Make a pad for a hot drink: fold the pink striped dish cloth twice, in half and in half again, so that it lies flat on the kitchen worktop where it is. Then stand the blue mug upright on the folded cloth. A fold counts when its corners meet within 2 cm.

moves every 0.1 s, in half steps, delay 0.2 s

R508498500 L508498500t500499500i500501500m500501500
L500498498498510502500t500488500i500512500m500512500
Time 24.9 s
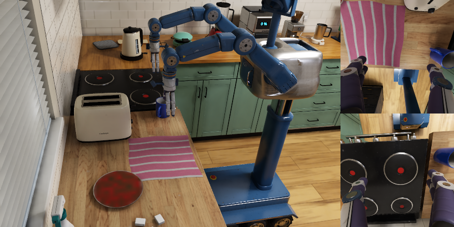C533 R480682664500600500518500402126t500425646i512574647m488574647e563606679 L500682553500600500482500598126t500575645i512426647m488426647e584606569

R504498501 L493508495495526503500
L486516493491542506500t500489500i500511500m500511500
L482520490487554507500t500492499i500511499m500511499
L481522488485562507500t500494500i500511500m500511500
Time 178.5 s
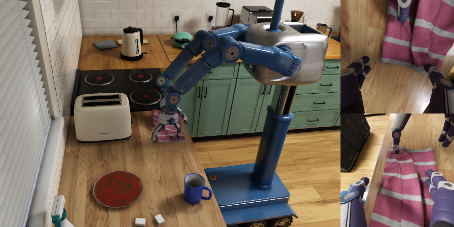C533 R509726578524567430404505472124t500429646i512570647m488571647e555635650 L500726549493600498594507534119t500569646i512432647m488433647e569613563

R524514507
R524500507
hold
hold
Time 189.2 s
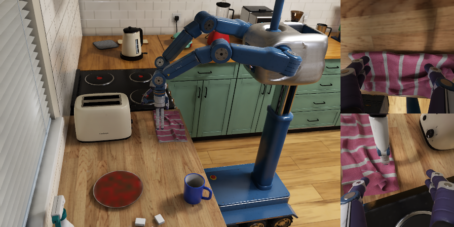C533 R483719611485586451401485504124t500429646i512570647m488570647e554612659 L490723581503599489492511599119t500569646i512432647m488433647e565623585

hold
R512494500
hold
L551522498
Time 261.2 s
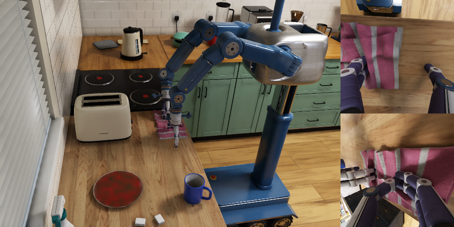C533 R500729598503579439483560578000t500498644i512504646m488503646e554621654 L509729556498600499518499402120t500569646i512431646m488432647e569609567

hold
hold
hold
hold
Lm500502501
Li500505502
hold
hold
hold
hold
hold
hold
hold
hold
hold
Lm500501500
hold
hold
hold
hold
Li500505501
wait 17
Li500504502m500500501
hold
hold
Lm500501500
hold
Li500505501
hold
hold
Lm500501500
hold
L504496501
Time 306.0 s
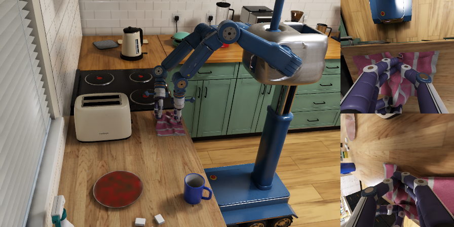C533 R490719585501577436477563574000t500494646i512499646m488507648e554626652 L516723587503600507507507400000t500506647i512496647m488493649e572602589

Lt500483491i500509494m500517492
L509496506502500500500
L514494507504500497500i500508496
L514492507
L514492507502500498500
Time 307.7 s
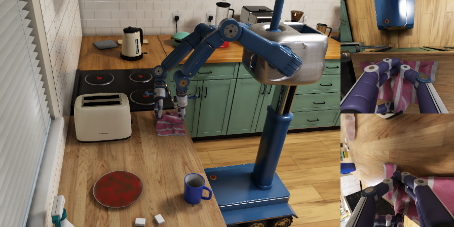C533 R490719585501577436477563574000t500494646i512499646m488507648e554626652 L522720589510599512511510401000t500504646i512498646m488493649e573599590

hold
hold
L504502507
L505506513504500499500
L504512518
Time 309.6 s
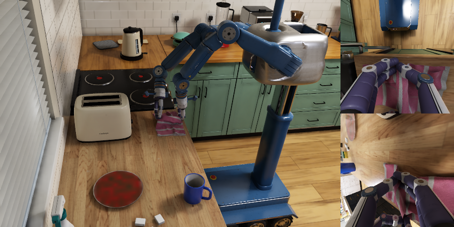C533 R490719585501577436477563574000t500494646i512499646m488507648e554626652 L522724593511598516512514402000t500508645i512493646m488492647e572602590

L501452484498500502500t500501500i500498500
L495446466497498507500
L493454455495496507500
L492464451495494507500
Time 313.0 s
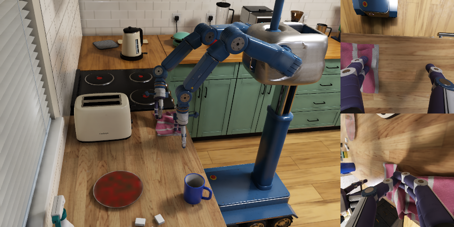C533 R490719585501577436477563574000t500494646i512499646m488507648e554625652 L518725550501600497518497402125t500572646i512430647m488430647e573602563

L494502499
L494502499
L496506501
L500508500
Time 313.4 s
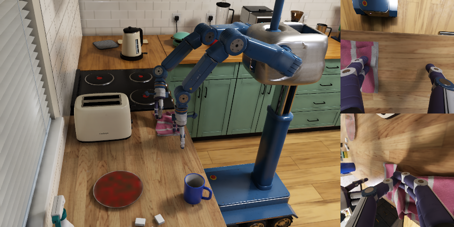C533 R490719585501577436477563574000t500494646i512499646m488507648e554625652 L516726550501600497518497402125t500572646i512430647m488430647e572604563

L504510499
L504508499
L504508499
L504510499
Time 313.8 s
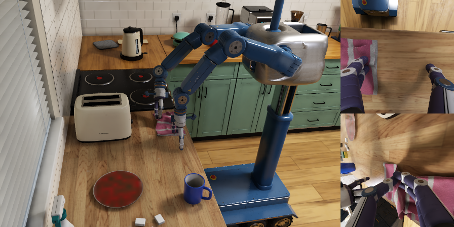C533 R490719585501577436477563574000t500494646i512499646m488507648e554625652 L515728550501600497518497402125t500572646i512430647m488430647e571606563

L504496501
hold
hold
hold
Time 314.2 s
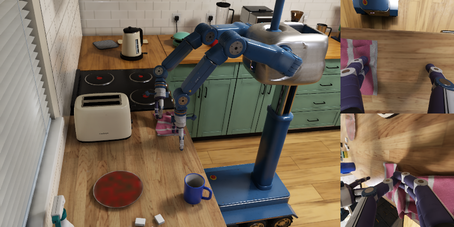C533 R491719585501577436477563574000t500494646i512499646m488507648e554625652 L515728550500600497518497402126t500572646i512429647m488430646e571607562

hold
R521498504
hold
hold
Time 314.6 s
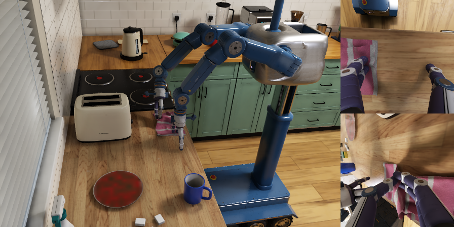C533 R490719585501577436477563574000t500494646i512499646m488507648e554625652 L515728550501600497518497402126t500572646i512429647m488430646e571606563

hold
L504500499
L504502499
R523502503 L505502497
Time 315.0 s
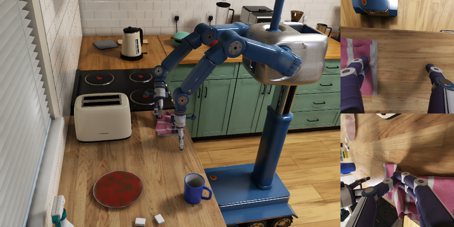C533 R490719585501577436477563574000t500494646i512499646m488507648e554625652 L515728550501600497518497402126t500572646i512429647m488430646e571606563

R523506501497502496500 L505500493
R522508498497504495500 L505500487
R522508496495504495500 L507500482
R522506496495504495500 L507500482i500502501m500501501
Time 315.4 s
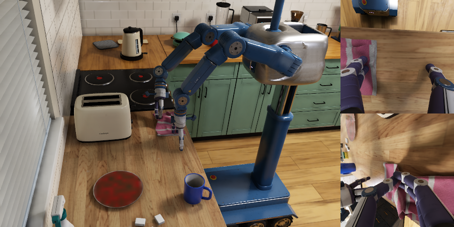C533 R491720585501576435479564574000t500494646i512499646m488507648e554626652 L515728549501600497518497402126t500572646i512428646m488429646e571607562

R522506496495504495500 L506500480
R521506494495504495500 L508500480m500502501
R522506496495504495500 L509500482i500503501m500503501
R522506496 L507498484
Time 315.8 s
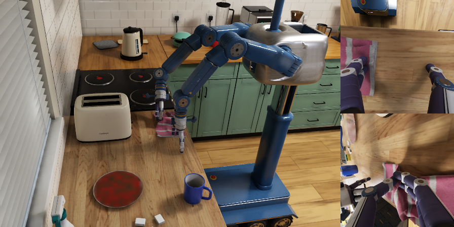C533 R491721583500574433482566573000t500494646i512499646m488507648e554627652 L515728545500600497518497402126t500572646i512428646m488428646e572607560

R520504498497502496500 L505498487i500504501m500504501
hold
hold
hold
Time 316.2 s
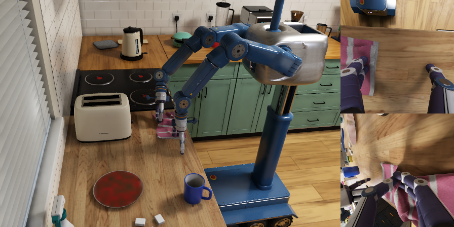C533 R492723581500573432485568572000t500494646i512499646m488507648e554629651 L516728542500600497518497402126t500572646i512430647m488429647e572607557

hold
hold
R521500504 Li500501500
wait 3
Lm500501501
Li500500501
hold
hold
Lm500501500
hold
Li500500499
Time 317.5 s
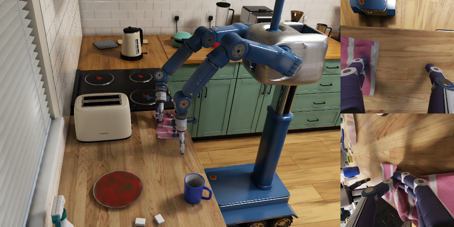C533 R492723582500573432485568572000t500494646i512499646m488507648e554629651 L516728542501600497518497402125t500572646i512430647m488430647e573607557

hold
Li500499499
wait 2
R521500502498500498500 L505500495
L504500489
R520502500 L503500485
R518502498498500498500 L502500481
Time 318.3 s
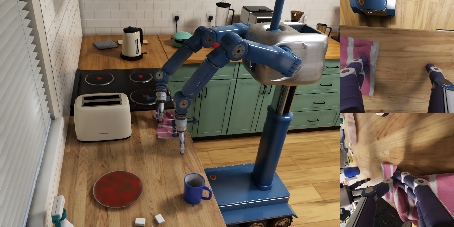C533 R492723581500573431485568572000t500494646i512499646m488507648e554629651 L516728542501600497518497402126t500572646i512429646m488429646e573607557

R520504496495500497500 L502500479
R520504498 L504500479i500501501
R520502500 L504498481m500503501
R520502500498498498500 L503498483
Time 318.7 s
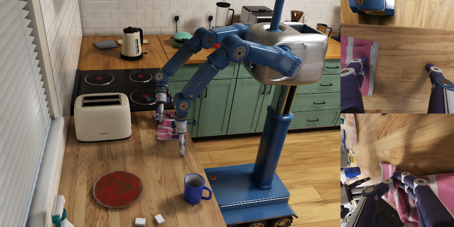C533 R492724580500571430486569571000t500494646i512499646m488507648e554631651 L516728538501600497518497402126t500572646i512429646m488428646e573608555

L503498485496498501500i500502501
L504500489i500502501m500503501
R521500504498500498500 Li500503501
Lm500504501
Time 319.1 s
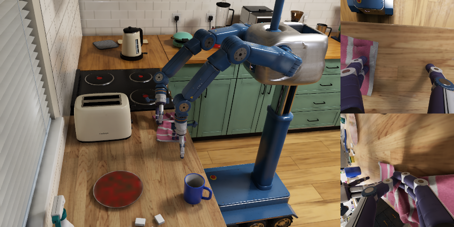C533 R492724579500571429485570570000t500494646i512499646m488507648e554633651 L515728536500600497518497402126t500572646i512428646m488429646e573609553

R524500505
Li500503501
L505500497i500503501
hold
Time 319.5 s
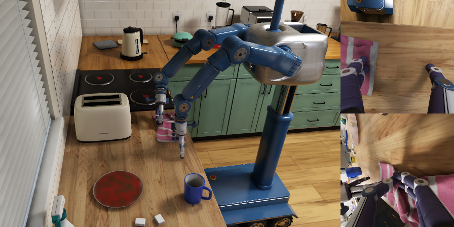C533 R491724579500570429486571569000t500494646i512499646m488507648e554633651 L515728535500600497518497402126t500572646i512429646m488430646e573609552

Li500504501
hold
L506492499m500502501
L504478501
L507472515498504500500i500501500m500500501
L512474538498510500500i500498500m500498500
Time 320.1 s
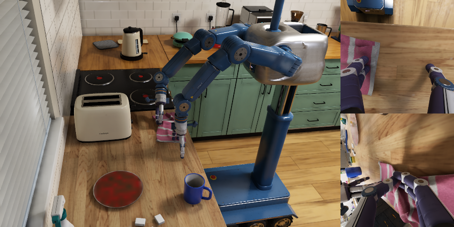C533 R491724579500570429486571569000t500494646i512499646m488507648e554633651 L515727535500600497518497402124t500572646i512431647m488431647e574609552

L518484560500514500500m500498499
L519490574500516500500i500498499
L519498572500514500500
L517506562500512500500
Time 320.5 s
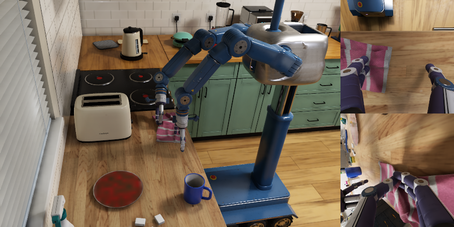C533 R492724579500570429486571569000t500494646i512499646m488507648e554633651 L517723544500600496511496401125t500572646i512430647m488430647e574603557

L513514544500510500500
L509522523
L506522507
L504514499502500500500
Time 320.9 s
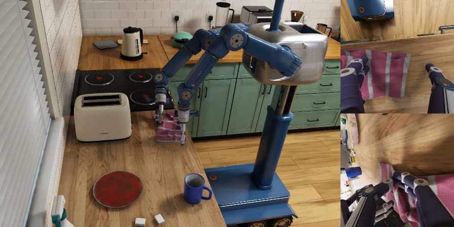C533 R492724579500570429486571569000t500494646i512499646m488507648e554633651 L519725556500600495503495400125t500572646i512430646m488430646e573600567

L504508499
hold
hold
hold
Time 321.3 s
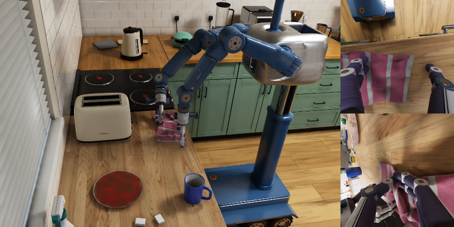C533 R492724579500570429485570569000t500494646i512499646m488507648e554633651 L519728556500600497502497400125t500572646i512430646m488429646e572603567

Li500500501m500501501
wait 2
L505500503
L504502507
L503502514
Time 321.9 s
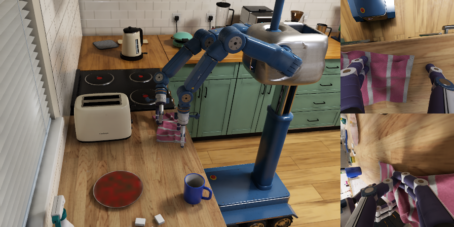C533 R492724579500570429486570569000t500494646i512499646m488507648e554633651 L519728556500600497502497400125t500572646i512429647m488429647e572603567

L502502520
L502502522
L503502524
L503502524
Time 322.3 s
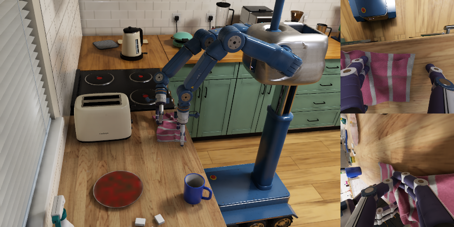C533 R492724579500570429486570569000t500494646i512499646m488507648e554633651 L519728559500600497502497400125t500572646i512430647m488430647e571603569

L502502522i500500499
L504502518m500499500
L503502516
hold
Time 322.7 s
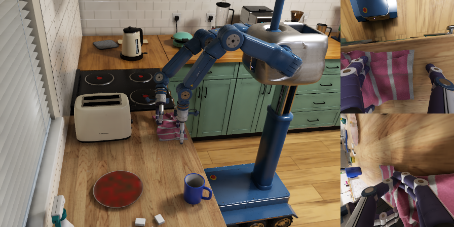C533 R492724579500570429486570569000t500494646i512499646m488507648e554633651 L518728563500600497502497400125t500572646i512430647m488430647e571603573

Lm500499499
hold
hold
L505500497
L506500489i500500501
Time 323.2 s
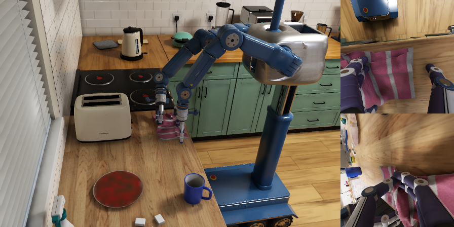C533 R492724579500570429486571569000t500494646i512499646m488507648e554633651 L518728564500600497502497400125t500572646i512430646m488429646e571603574

L506500480
L505500476
L507500474m500502501
L507500474i500503501m500503502
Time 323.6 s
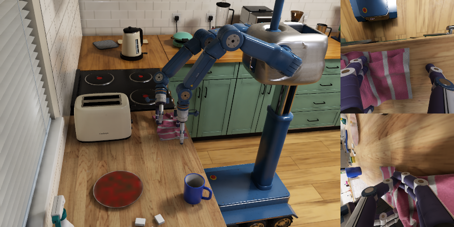C533 R492724579500570429486571569000t500494646i512499646m488507648e554633651 L519728561500600497502497400126t500572646i512427646m488427645e571603571

L505500476
L505498483i500504501m500504502
L504488491
L506474499i500503501m500505502
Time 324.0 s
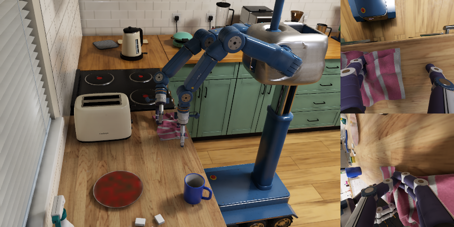C533 R492724579500570429486571569000t500494646i512499646m488507648e554633651 L519728557500600497502497400126t500572646i512428646m488427646e571603568

L509464514498496498500i500501500m500502501
L515464532497492495500i500499500m500500499
L523474550496488493500m500498499
L527488564498484490500
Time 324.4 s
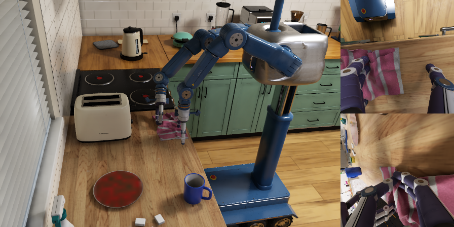C533 R491724579500570429486570569000t500494646i512499646m488507648e554633651 L520723558501600496504496400124t500572646i512431647m488431648e573600569

L530498565498482490500
L525504554498486490500
L517512535
L509520516502498498500
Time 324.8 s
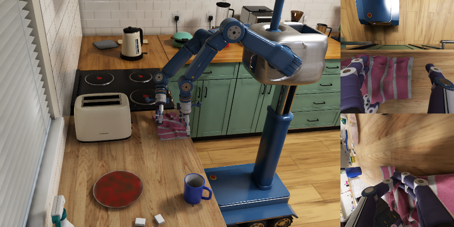C533 R491724579500570429486571569000t500494646i512499646m488507648e554633651 L525721569508599494515493401125t500572646i512430647m488429647e573597580

hold
L504506501
hold
L505498503
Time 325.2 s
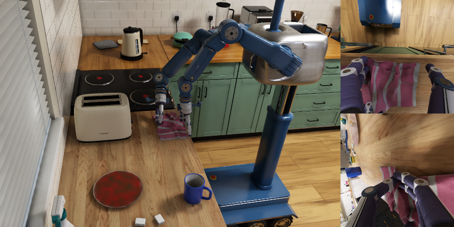C533 R491724579500570429486571569000t500494646i512499646m488507648e554633651 L526725572510599494517492402125t500572646i512430647m488429647e572600584

hold
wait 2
L503496505
hold
hold
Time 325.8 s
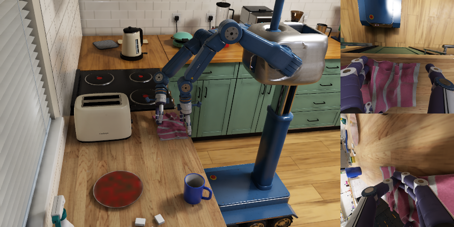C533 R491724579500570429486571569000t500494646i512499646m488507648e554633651 L526725572510599494517492402125t500572646i512430647m488429647e572600584

L505498503
hold
hold
hold
hold
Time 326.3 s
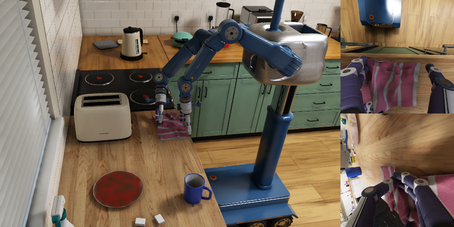C533 R491724579500570429486571569000t500494646i512499646m488507648e554633651 L526725573510599494517492402125t500572646i512430647m488429647e572600584

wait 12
L505502505
L506506509
L506510507
L505510505
L505510503
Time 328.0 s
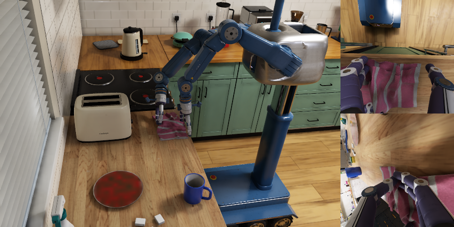C533 R491724579500570429486571569000t500494646i512499646m488507648e554633651 L526725573510599494517492402125t500572646i512430647m488429647e572600585

L505510503
L505510503
L504496501
Lm500501500
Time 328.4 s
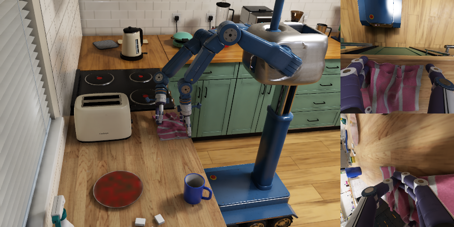C533 R492724579500570429486571569000t500494646i512499646m488507648e554633651 L526727573510599494517493402125t500572646i512430647m488429647e571602584

L503498504
R522498506
hold
hold
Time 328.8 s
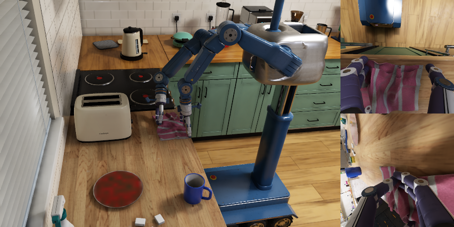C533 R491724579500570429486571569000t500494646i512499646m488507648e554633651 L526727573510599495517493402125t500572646i512430647m488430646e571601584

L503500504
L503502504
hold
hold
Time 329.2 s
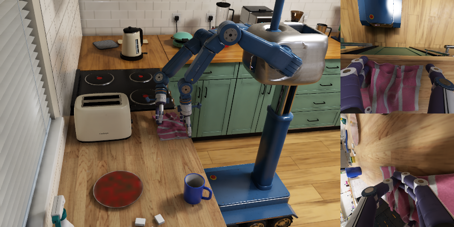C533 R492724579500570429485571569000t500494646i512499646m488507648e554633651 L526727573510599494517493402125t500572646i512430647m488430646e571602584

hold
L504500499m500500501
L505500495
L504500489m500500501
L505500485
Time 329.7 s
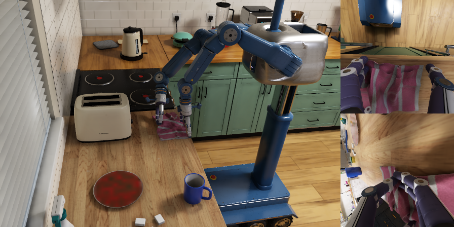C533 R492724579500570429486571569000t500494646i512499646m488507648e554633651 L526728573510599495517493402126t500572646i512430647m488428646e571602584

L505500483m500503501
L505500485
L506500491m500505502
L505500497m500506502
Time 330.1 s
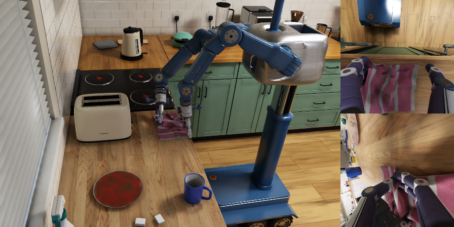C533 R492724579500570429486571569000t500494646i512499646m488507648e554633651 L526728570510599495517493402126t500572646i512430647m488426646e571601581

hold
Lm500507502
Lm500507502
Lm500507502
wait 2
Lm500506502
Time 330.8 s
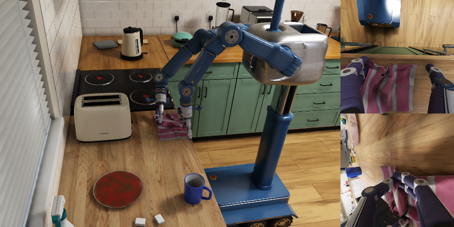C533 R492724579500570429486571569000t500494646i512499646m488507648e554633651 L527728569510599495517493402126t500572646i512430647m488429647e571601580

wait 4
Lm500506502
hold
hold
L504500499m500507502
L503500495
L504500489
L505502487m500505501
L503502487
L504500489
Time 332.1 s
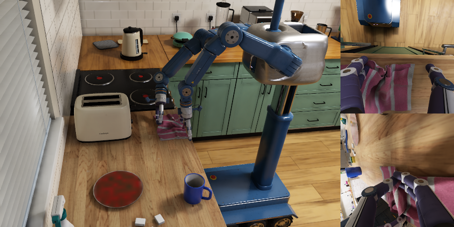C533 R492724579500570429486571569000t500494646i512499646m488507648e554633651 L527727567510599495517493402125t500572646i512430647m488431647e571601578

L505500493
hold
Lm500503502
hold
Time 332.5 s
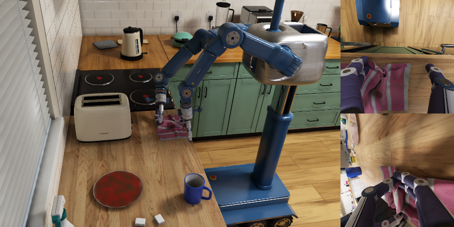C533 R492724579500570429486571569000t500494646i512499646m488507648e554633651 L527728565510599495517493402124t500572646i512430647m488431647e571601576

hold
Lm500502501
hold
hold
Lm500502500
Lm500501500
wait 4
Lm500501500
Lm500501500
Lm500500501
Lm500500501
hold
hold
hold
Lm500500499
